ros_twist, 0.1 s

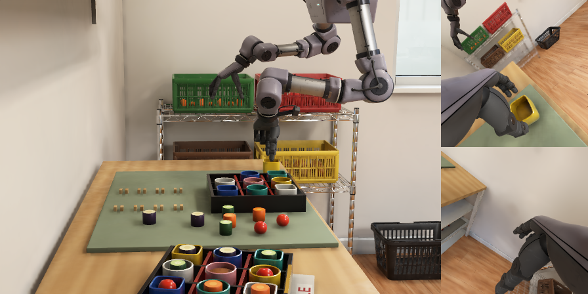R 340 -380 190, 0 0 -100, 100 0 0, 96, tips 15 -12 123, 26 105 124, 5 106 125, -16 106 122, -40 102 103. L 248 207 79, 0 1 -100, 12 99 1, 64, tips 15 -7 125, 24 -86 125, 5 -87 125, -11 -40 66, -27 -38 59. Base. Camera 535 2061 478, -7 -98 -20, -100 7 0

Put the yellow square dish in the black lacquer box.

right_twist: {linear: {x: 0.000, y: 0.000, z: 0.000}, angular: {x: 0.00, y: 0.00, z: 0.00}}
right_gripper: {position: 0.096}
right_thumb: {thumb_x: 0.000, thumb_y: 0.000, thumb_z: 0.000}
right_index: {index_x: 0.000, index_y: 0.000, index_z: 0.000}
right_middle: {middle_x: 0.000, middle_y: 0.000, middle_z: 0.000}
right_ring: {ring_x: 0.000, ring_y: 0.000, ring_z: 0.000}
right_little: {little_x: 0.000, little_y: 0.000, little_z: 0.000}
left_twist: {linear: {x: -0.001, y: -0.003, z: -0.008}, angular: {x: 0.00, y: 0.00, z: 0.00}}
left_gripper: {position: 0.064}
left_thumb: {thumb_x: 0.000, thumb_y: 0.000, thumb_z: 0.000}
left_index: {index_x: -0.002, index_y: 0.011, index_z: 0.000}
left_middle: {middle_x: 0.000, middle_y: 0.010, middle_z: 0.000}
left_ring: {ring_x: 0.000, ring_y: 0.000, ring_z: 0.000}
left_little: {little_x: 0.000, little_y: 0.000, little_z: 0.000}
cmd_vel: {linear: {x: 0.000, y: 0.000}, angular: {z: 0.00}}
